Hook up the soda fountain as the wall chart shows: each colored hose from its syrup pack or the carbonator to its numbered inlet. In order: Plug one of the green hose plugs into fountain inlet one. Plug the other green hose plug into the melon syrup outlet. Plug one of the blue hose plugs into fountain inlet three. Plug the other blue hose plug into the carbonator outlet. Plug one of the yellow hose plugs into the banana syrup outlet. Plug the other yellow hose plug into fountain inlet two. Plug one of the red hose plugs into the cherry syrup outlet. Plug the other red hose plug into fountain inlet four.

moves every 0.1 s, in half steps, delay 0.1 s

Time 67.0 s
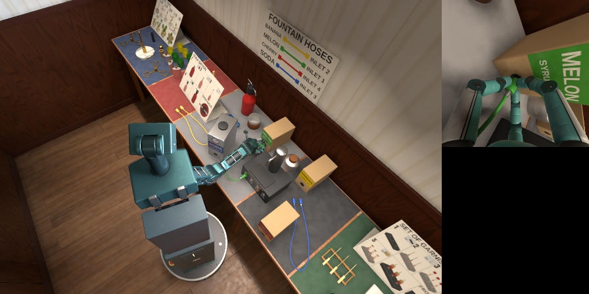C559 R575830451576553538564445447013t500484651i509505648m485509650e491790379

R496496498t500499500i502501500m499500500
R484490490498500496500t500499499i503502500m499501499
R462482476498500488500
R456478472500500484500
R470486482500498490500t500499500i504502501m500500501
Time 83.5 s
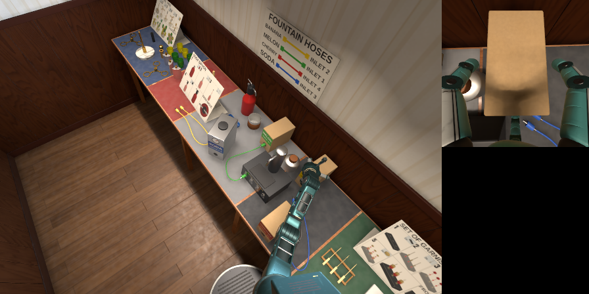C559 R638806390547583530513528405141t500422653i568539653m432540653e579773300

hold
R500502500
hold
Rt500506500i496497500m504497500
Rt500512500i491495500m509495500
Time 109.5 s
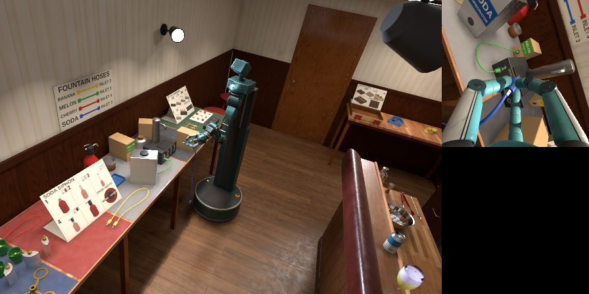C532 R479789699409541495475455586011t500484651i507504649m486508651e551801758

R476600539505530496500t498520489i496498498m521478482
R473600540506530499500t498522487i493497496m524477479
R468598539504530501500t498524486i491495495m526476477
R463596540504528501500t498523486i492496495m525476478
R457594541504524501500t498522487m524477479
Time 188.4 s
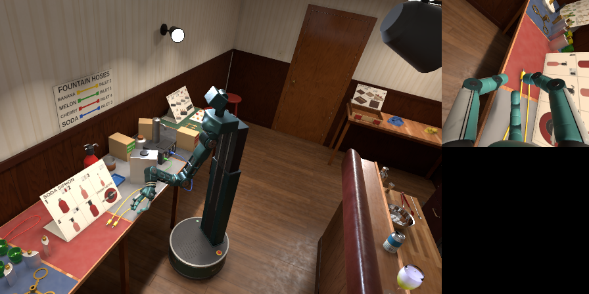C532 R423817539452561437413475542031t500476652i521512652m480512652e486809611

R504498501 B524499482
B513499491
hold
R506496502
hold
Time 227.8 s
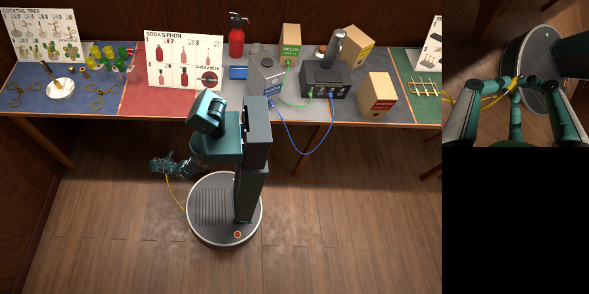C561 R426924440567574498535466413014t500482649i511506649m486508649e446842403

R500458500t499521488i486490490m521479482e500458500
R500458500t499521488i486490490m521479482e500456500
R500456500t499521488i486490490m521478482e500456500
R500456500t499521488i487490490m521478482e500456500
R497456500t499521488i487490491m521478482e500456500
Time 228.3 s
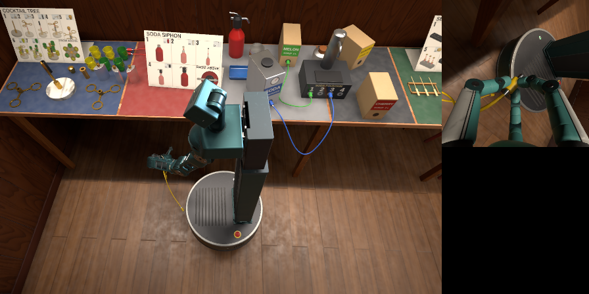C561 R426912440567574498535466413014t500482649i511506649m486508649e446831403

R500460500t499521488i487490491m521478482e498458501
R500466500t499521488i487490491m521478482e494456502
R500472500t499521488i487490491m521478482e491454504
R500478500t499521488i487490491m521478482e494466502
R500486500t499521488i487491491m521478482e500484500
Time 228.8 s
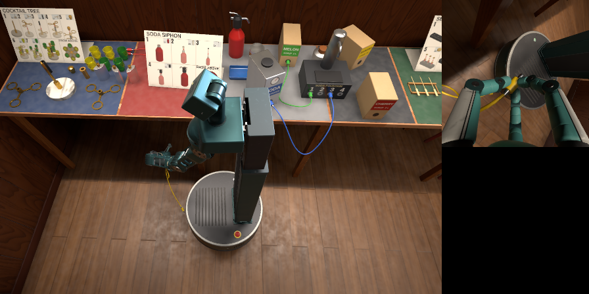C561 R426903440567574498535466413014t500482649i511506649m486508649e444819403

Rt499521488i487491491m521478482e502496499
Rt499522487i487491491m521478481
Rt499522487i488491491m521478481
Rt499522487i488491491m521478481
Rt499522487i488491491m521478481
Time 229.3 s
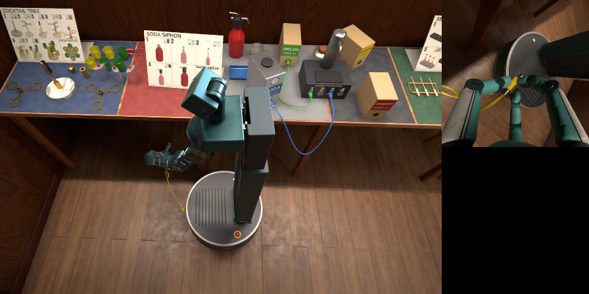C561 R426902440567574498535466413014t500483649i511506649m486508649e444817403

Rt499522487i488491491m521477481
Rt499522487i488491491m521477481
Rt499522487i488491491m521477481
Rt499522487i488491491m521477481
Rt499522487i488491492m521477481
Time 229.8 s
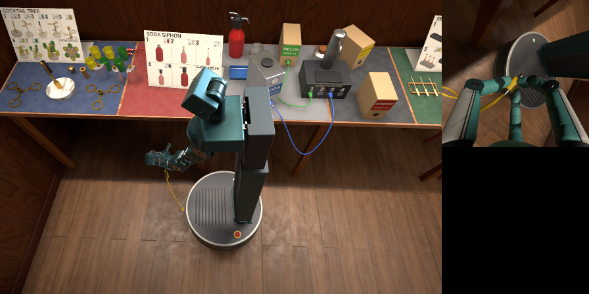C561 R426902440567574498535466413014t500483649i511506649m486508649e444817403

R492494493500506503500t499522487i488491492m521477481
R482488486500514507500t499522487i488491492m521477481
R469482479500524513500t499522487i489491492m521477481
R461478472498532514500t499522487i489491492m521477481
R455474471498536514500t499522487i489491492m521477481
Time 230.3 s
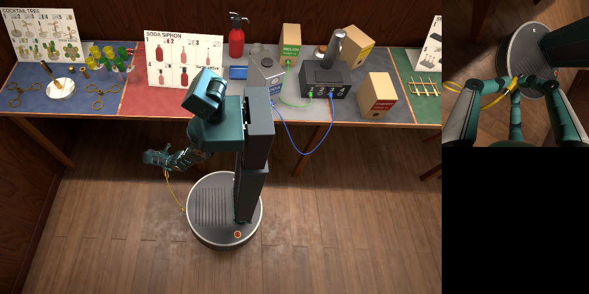C561 R422900436561578490526468409014t500483649i511506649m486508649e444817403

R453474471500536513500t499522487i489491492m521477481
R449472469498538514500t499522487i489491492m520477481
R447472470497538512500t499522487i489491492m520477481
R444470470497538512500t499522487i489491493m520476481
R443470471497538512500t498522487i489491493m520476481
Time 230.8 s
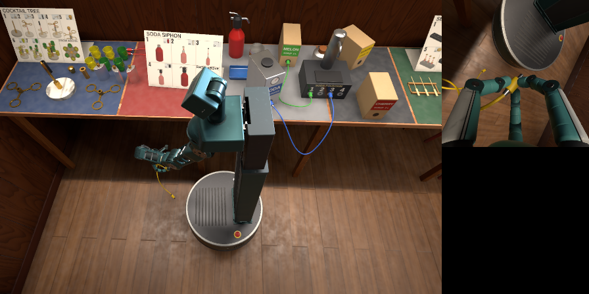C561 R408893428545585471498468405014t500483649i511506649m486508649e439814404

R441468469496538511500t498522487i489491493m520476481
R438466472496536511500t498522487i489491493m520476481
R438466472494536512500t498522487i490491493m521476481
R437464473494538512500t498523487i490491493m521476481
R437464473494538512500t498523487i490491493m521476481
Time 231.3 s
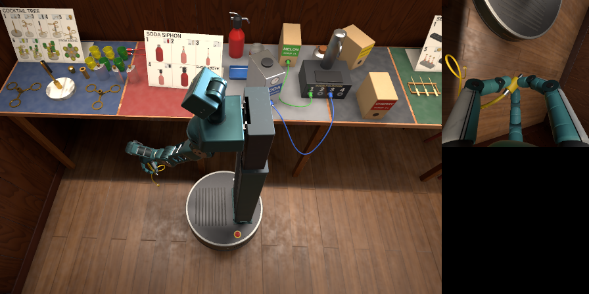C561 R391885420523587456470463412014t500483649i511506649m486508649e432809406

R437464473494538512500t498522487i490491493m521476481
R435462474494536512500t498522487i490491493m521476481
R435462474493536510500t498522487i490491493m521476481
R435462474493538510500t498522487i490491493m521476481
R438462475493538510500t498522487i490491493m521476481
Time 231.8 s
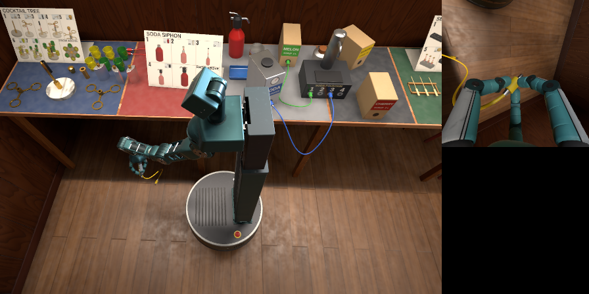C561 R373875413497586448447455428014t500483649i511506649m486508649e426804407

R439458476490536510500t498522487i490491493m521476481
R439458476487536510500t498522487i490491493m521476481
R440460478487536510500t498523487i490491493m521476481
R443460478487536510500t498523487i490491493m521476481
R445458477486536508500t498523487i490491493m521476481
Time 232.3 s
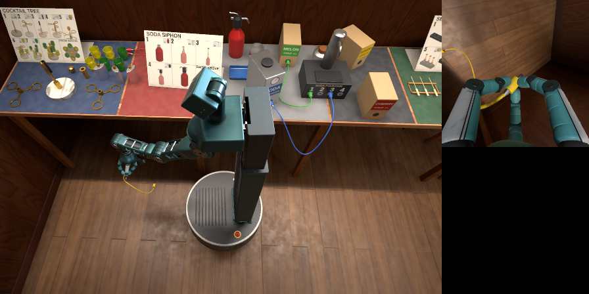C561 R356864406472579446431444454014t500483649i511506649m486508649e422800407

R446456478483536508500t498522486i490491492m521476480
R449456479483534508500t498523486i490491492m521476480
R451454479483534508500t498523485i489491492m522476479
R453452478480534507500t498522486i490491493m521476480
R456450478480534507500t498522486i490491493m521476480
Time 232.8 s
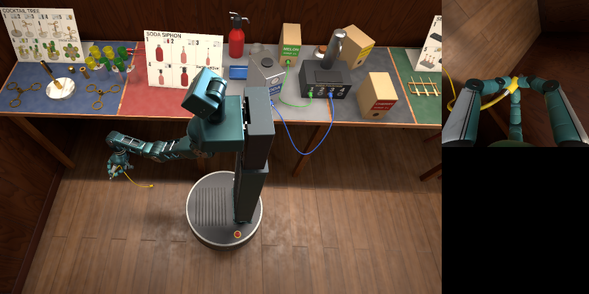C561 R342852401449569448425435487014t500483649i511506649m486508649e420798407

R459446479479532506500t498522486i490491493m521476480
R463442478479532506500t498522486i491491493m521476480
R467438480478532504500t498522486i491491493m521476480
R471436479478532504500t498522487i491491493m521476480
R473432481478532504500t498522487i491491493m521476480
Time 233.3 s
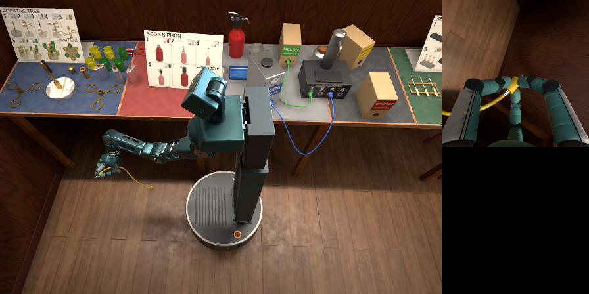C561 R331837395432557455429432522014t500483649i511507649m486508649e420799406

R477428480476532505500t498522486i491491493m521476480
R483422481475532504500t498522486i491491493m521476480
R487418480477532503500t498522487i491491493m521476480
R491412482477532503500t498522487i491491493m521476480
R497406482477532503500t498522487i491491493m521476480
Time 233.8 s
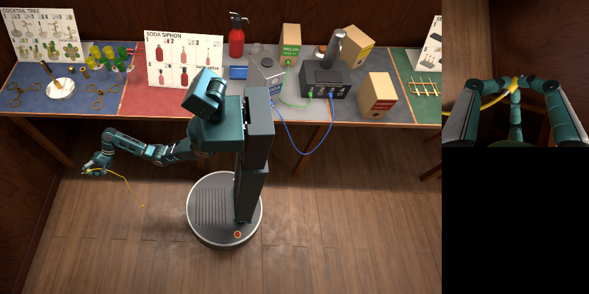C561 R325816390418546467443438554014t500483649i511507649m486508649e422801403

R504402482477532503500t498522487i491491493m521476480
R508400481478532501500t498522486i491491493m522476480
R513398485480530500500t498522486i491491493m522476480
R516396485481530502500t498522487i491491494m522476480
R520398487482530503500t498522487i491491494m522476480
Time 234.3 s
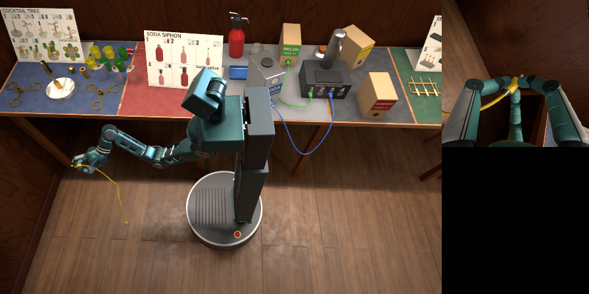C561 R327789386410540483463451579014t500483649i511507649m486508649e421801400

R526402488484528502500t498522487i491491494m522476480
R526412491487524503500t498522487i491491493m522476480
R521428491491520502500t498522487i491491493m522476480
R512456496494512502500t498522487i491491493m522476480
R504480499t498522487i491491494m522476480
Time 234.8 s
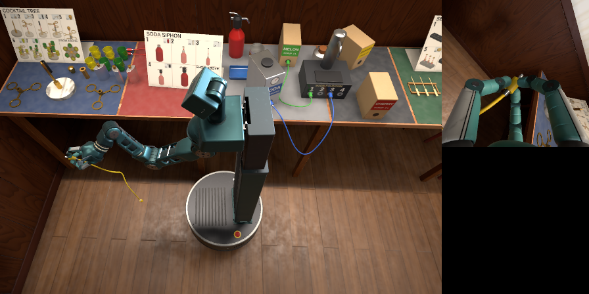C561 R333767384407537499483460590014t500483649i511507649m486508649e416796396

Rt498522487i491491494m522476480
R500500500t498522487i491491494m522476480
Rt498522487i491491494m522476480
Rt498522487i491491493m522476480
Rt498522487i491491493m522476480
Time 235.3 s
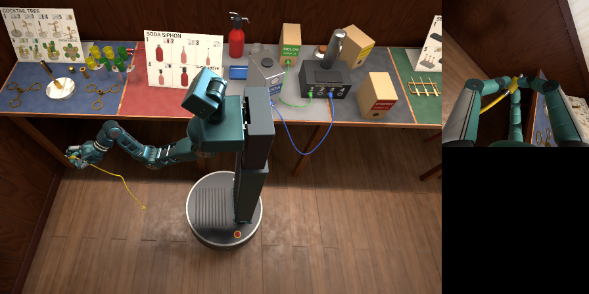C561 R333766384407537500484461590014t500483649i511506649m486508649e415795396

Rt498522487i491491494m522476480
R500494500t498522487i491492494m522476480
R500484500t498522487i491492494m522476480e497482500
R500470500t498522487i491492494m522476480e500468500
R500460500t498522487i491492494m522476480e500456500
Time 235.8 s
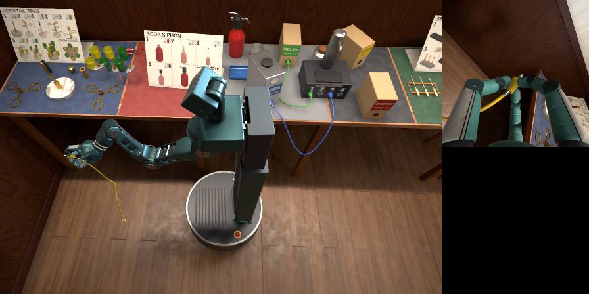C561 R333763384407537500484461590014t500483649i511506649m486508649e415794396

R501450502t498522487i491492494m522476480e496450501
R500448500t498522487i491492494m522476480e493450500
R500452500t498522487i491492494m522476480e494454499
R502460499t498522487i491492494m522476480e499458498
R502460499t498522487i491492494m522476480e500458500
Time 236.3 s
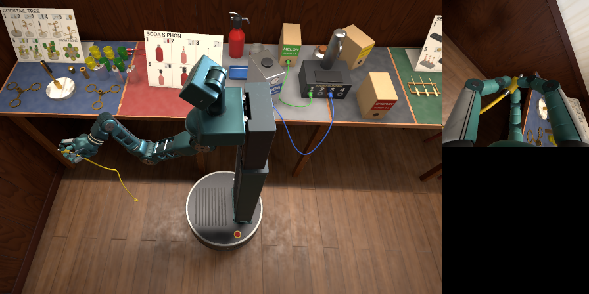C561 R333751384407537500484461590014t500483649i511506649m486508649e414782396

R500460500t498522487i491492494m522476480e500458500
R500460500t498522487i491492494m522476480e500458500
R500460500t498522487i491492494m522476480e500458500
R500458500t498522487i491492494m522476480e499456498
R500458500t498522487i491492494m522476480e499456498
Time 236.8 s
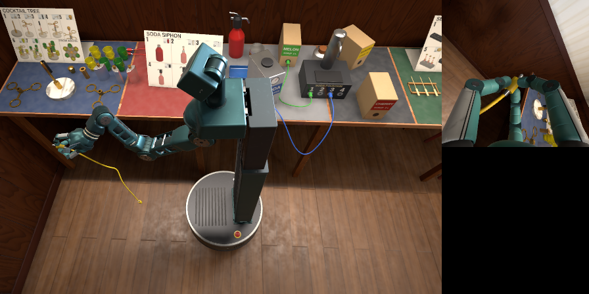C561 R333740384407537500484461590014t500483649i511506649m486508649e414772396

R500456500t498522487i491492494m522476480e497456500
R500460500t498522487i491492494m522476480e499458498
R500462500t498522487i491492494m522476480e500460500
R501462502t498522487i491492494m522476480e500460500
R503460500t498522487i491492494m522476480e500460500
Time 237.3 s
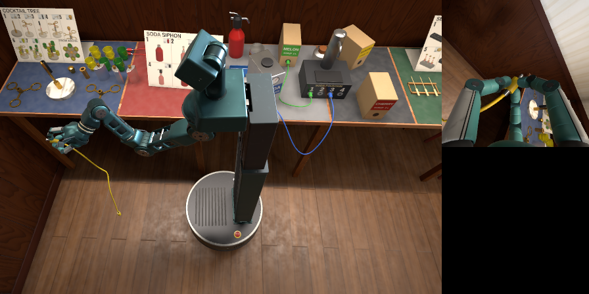C561 R333729384407537500484461590014t500483649i511506649m486508649e414761396

R502466499t498522487i491492494m522476480e503464498
R500478500t498522487i491492494m522476480e506472498
Rt498522487i491492494m522476480
Rt498522487i491492494m522476480
Rt498522487i491492494m522476480
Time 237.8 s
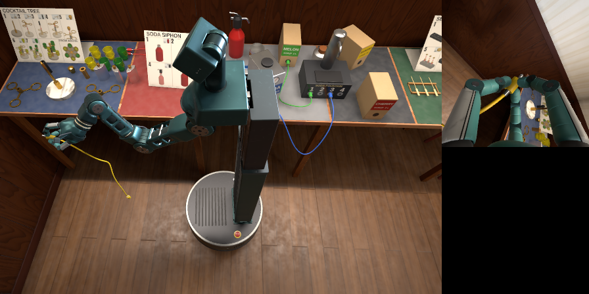C561 R333724384407537500484460590014t500483649i511506649m486508649e415753396

Rt498522487i491492494m522476480
Rt498522487i491492494m522476480
Rt498522487i491492494m522476480
Rt498522487i491492493m522476479
Rt498522487i491492493m522476479
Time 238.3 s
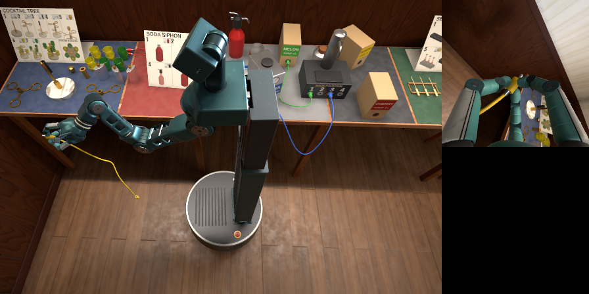C561 R333724384407537500484460590014t500483649i511506649m486508649e415753396

Rt498522487i491492494m522476480
Rt498522487i491492494m522476480
Rt498522487i491492494m522476480
Rt498522487i491492494m522476480
Rt498522487i491492494m522476480
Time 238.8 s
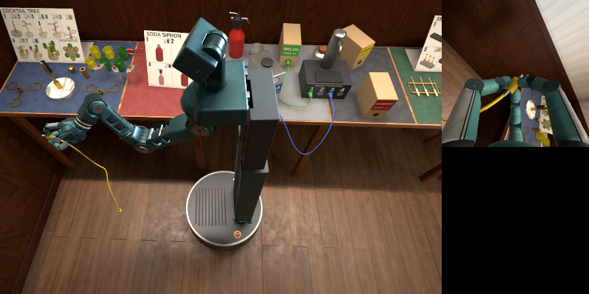C561 R333724384407537500484460590014t500483649i511507649m486508649e415753396

Rt498522487i491492494m522476480
Rt498522487i491492494m522476480
Rt498522487i491492494m522476480
Rt498522487i491492494m522476480
Rt498522487i491492493m522476479
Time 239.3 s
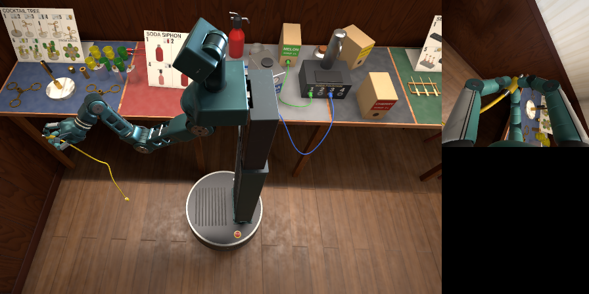C561 R333724384407537500484460590014t500483649i511507649m486508649e415753396

Rt498522487i491492493m522476479
Rt498522487i491492494m522476480 B496500499
Rt498522487i491492494m522476479 B489500498
Rt498522487i491492494m522476479 B480500497
R507494500500500500500t498522487i491492494m522476479 B472500496
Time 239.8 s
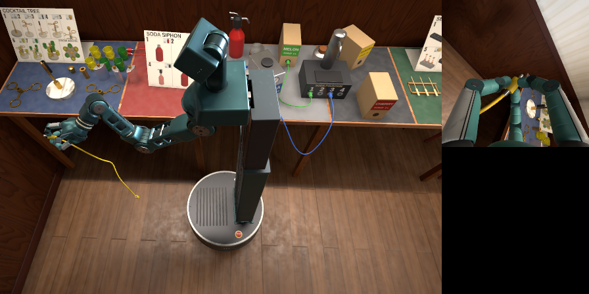C561 R335724385407537500484461590014t500483649i511507649m486508649e417753396

Rt498522487i491492494m522476479 B464500495
Rt498522487i491492494m522476479 B456500493
Rt498522487i491492494m522476479 B449500492
Rt498522487i491492494m522476479 B444501491
Rt498522487i491492494m522476479 B438501490
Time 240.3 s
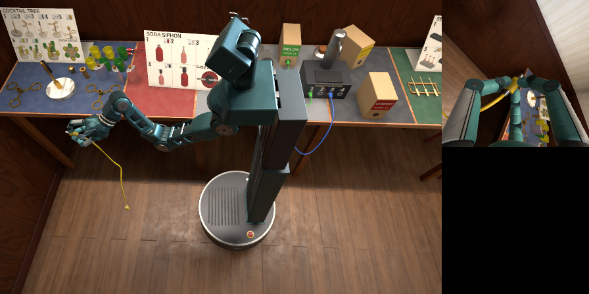C561 R357724388407537502486461591014t500483649i511507649m486508649e437753398

Rt498522487i491492494m522476479 B434501491
Rt498522487i491492494m522476479 B430501491
Rt498522487i491492494m522476479 B428501490
Rt498522487i491492494m522476479 B427501490
Rt498522487i491492494m522476479 B428501490
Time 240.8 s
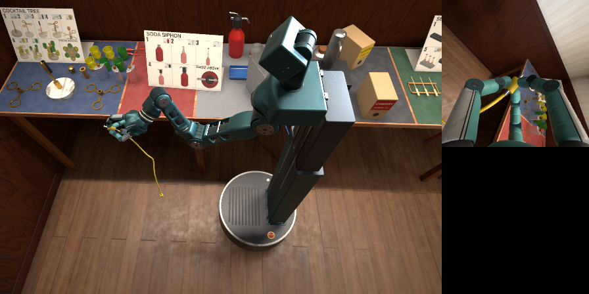C561 R394723394407537506490461591014t500483649i511507649m486508649e473753401

Rt498522487i491492494m522476479 B428501490
Rt498522487i491492494m522476479 B430500490
Rt498522487i491492494m522476479 B433500491
Rt498522487i491492494m522476479 B437501490
Rt498522487i491492494m522476479 B443501490
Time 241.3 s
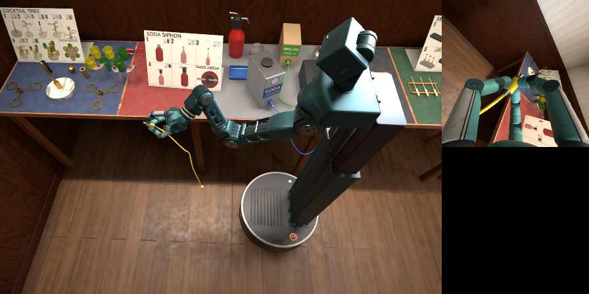C561 R432723398408537509493460592014t500483649i511507649m486508649e511753402

Rt498522487i491492494m522476479 B448500493
Rt498522487i491492494m522476479 B455500495
Rt498522487i491492494m522476479 B462500494
Rt498522487i491492494m522476479 B470500495
Rt498522487i491492494m522476479 B479500497
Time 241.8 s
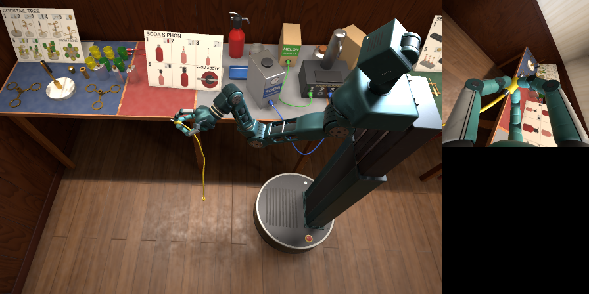C561 R455723400408537511495460592014t500483649i511507649m486508649e537753402

Rt498522487i491492494m522476479 B488500498
Rt498522487i491492494m522476479 B494500500
Rt498522487i491492494m522476479 B491500506
Rt498522487i491492494m522476479 B480500516
Rt498522487i491492494m522476479 B467499528
